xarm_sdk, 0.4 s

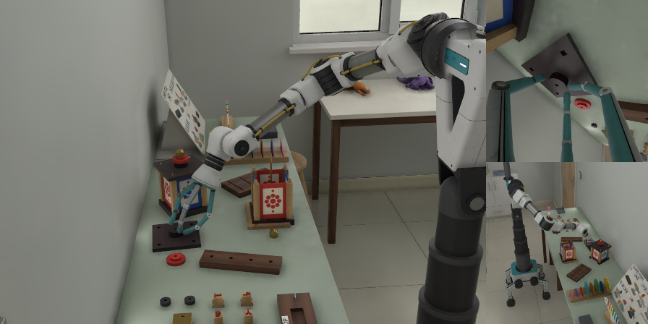R 676 -332 36, 48 34 -81, -58 82 0, 39, tips 0 -56 200, 10 5 200, -10 6 199. Base. Camera 554 1106 872, -4 -92 -40, -100 6 -3
arm.set_servo_cartesian([676.1, -332.0, 35.5, -179.9, 35.7, -144.6])
arm.set_gripper_position(191)
arm.move_thumb(0.0, -56.0, 199.6)
arm.move_index(9.7, 5.4, 199.7)
arm.move_middle(-9.7, 5.5, 199.2)
base.move(0.0, 0.0, 0.0)

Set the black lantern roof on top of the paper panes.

arm.set_servo_cartesian([682.5, -329.3, 26.8, -180.1, 35.8, -144.7])
arm.set_gripper_position(190)
arm.move_thumb(0.0, -56.0, 199.9)
arm.move_index(9.1, 5.9, 199.7)
arm.move_middle(-9.7, 5.4, 199.2)
base.move(0.0, -0.1, 0.0)
